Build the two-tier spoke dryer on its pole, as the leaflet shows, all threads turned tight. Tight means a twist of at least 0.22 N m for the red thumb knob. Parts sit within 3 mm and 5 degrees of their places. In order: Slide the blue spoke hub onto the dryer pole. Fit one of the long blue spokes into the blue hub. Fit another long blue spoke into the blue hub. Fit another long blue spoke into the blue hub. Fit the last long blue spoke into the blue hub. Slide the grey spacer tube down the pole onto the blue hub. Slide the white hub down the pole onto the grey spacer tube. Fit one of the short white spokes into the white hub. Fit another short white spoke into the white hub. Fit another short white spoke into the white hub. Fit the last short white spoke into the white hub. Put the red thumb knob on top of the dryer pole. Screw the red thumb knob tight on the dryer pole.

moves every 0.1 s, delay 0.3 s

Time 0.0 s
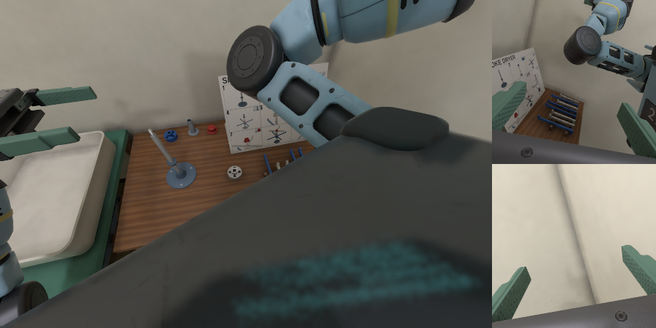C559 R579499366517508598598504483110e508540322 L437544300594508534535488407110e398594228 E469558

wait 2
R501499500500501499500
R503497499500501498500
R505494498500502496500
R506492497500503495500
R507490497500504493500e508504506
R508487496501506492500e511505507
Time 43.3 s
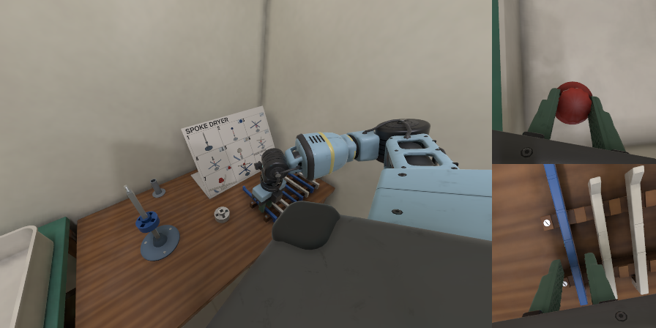C538 R519629346495600507579499562027e595553339 L350594217483591538591501540034e398545130 E450538

hold
R500500499500500500473
hold
hold
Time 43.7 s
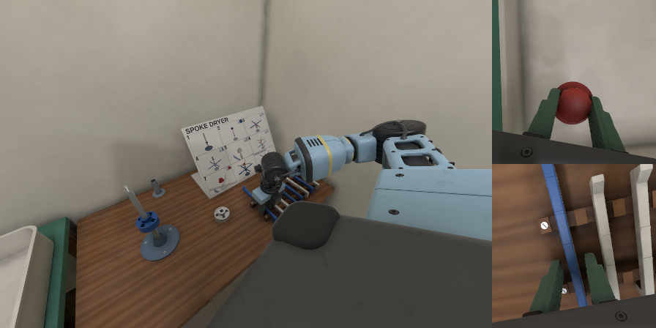C538 R518631347495600507579499562027e594553339 L350594217483591538591501540034e398545130 E450538

hold
hold
hold
R500491500
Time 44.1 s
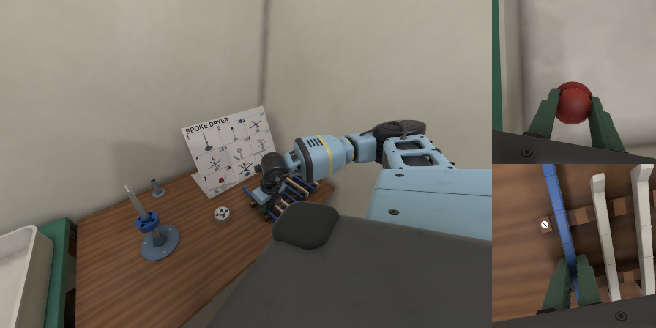C538 R518631346495600507579499562009e594553339 L350594217483591538591500540034e398545130 E450538

R499482501500499500500
R492476503502496501500
R484474506503491502500
R471475510506484503500
R459477514509478503500
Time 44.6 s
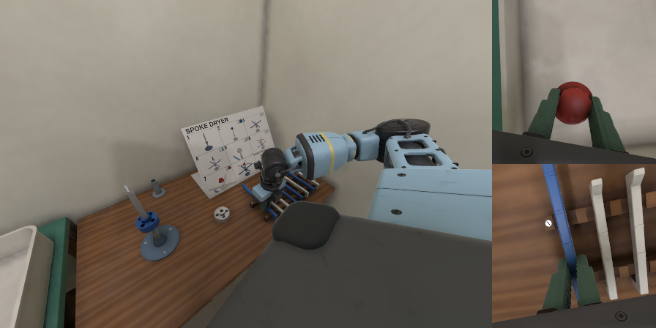C538 R517624347494599508577499563009e595552339 L350594217483591538591501540034e398545130 E450538

R450480517511474503500e465506516
R445481518512472503500e461504516
R443482517510474502500e458504515
R444484515508478501500e456504513
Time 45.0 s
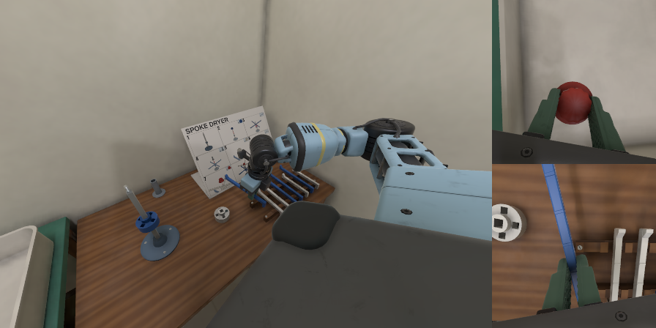C538 R504615351488598515558495581009e589554342 L350594217483591538591501540034e398545130 E450538

R444485511505482501500
R444486506502485500500
R445487498499490499500
R447488490497494498500
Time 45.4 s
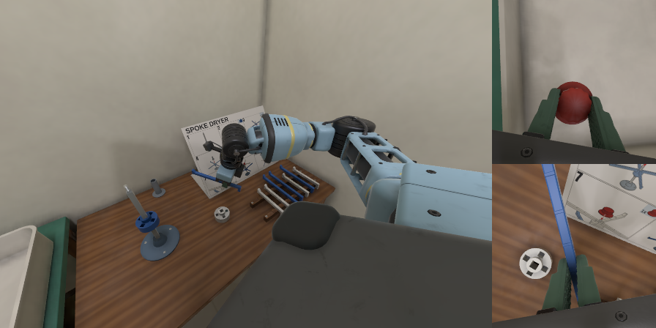C538 R479607358479595522526484595009e570555348 L351594217483591538591501540034e398545130 E450538

R448488483495497496500
R448488478495500495500
R448488476495501495500e439490486
R448489476494500496500
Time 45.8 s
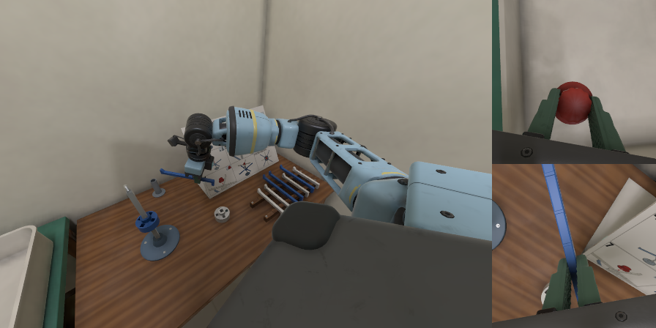C538 R452601355479597515512487599009e540555349 L351594217483591538591501540034e398545130 E450538

R449489477494500496500
R452490478495500495500
R460490481496500496500
R471493486497501497500
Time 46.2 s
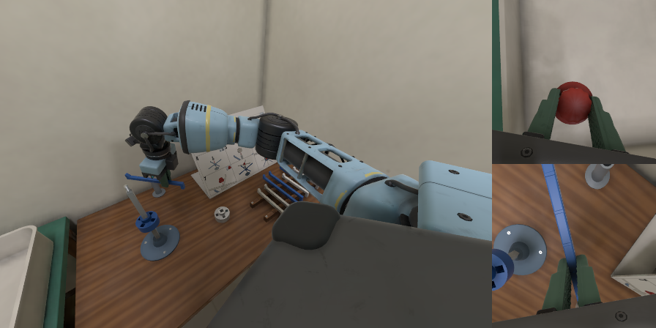C538 R430596345487599506511496599009e513551341 L351594217483591538591501540034e398545130 E450538

R485496493
R495499498
hold
hold
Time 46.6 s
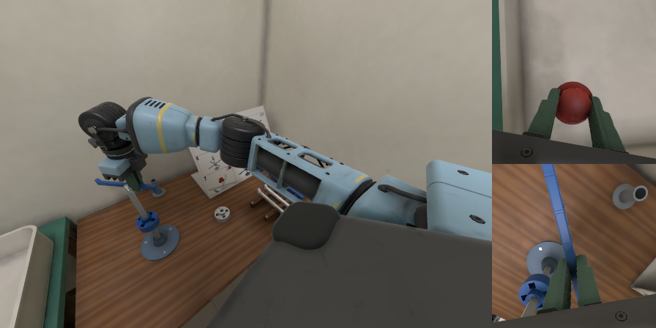C538 R417593338492600501512500599009e497548330 L351594217483591538591500540034e398545130 E450538

hold
hold
R496502486
R492504471
R490505464500499500500
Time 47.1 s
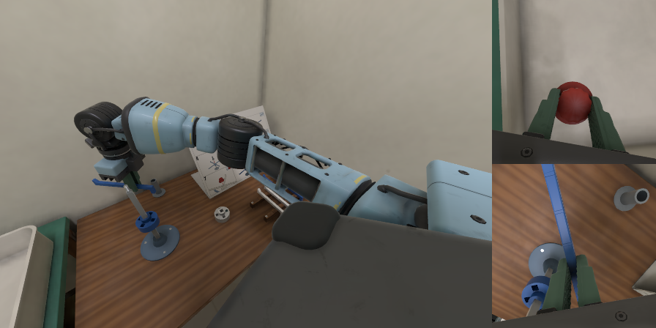C538 R416593338492600501512500599009e497548330 L351594217483591538592500540034e398545130 E450538

R490504466
R493504474
R495505482
R498507492
